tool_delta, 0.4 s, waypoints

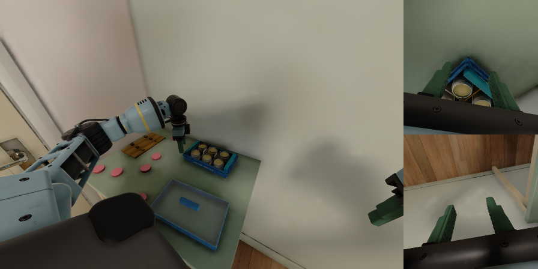R 348 259 114, 6 99 13, -89 0 46, 50. L -93 395 522, 5 100 0, 1 0 100, 60. Base. Head 41 32. Camera 802, 0 53 85, 100 0 0

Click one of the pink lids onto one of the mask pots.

R500500500 L634508507500489497500 B500500500 E500500
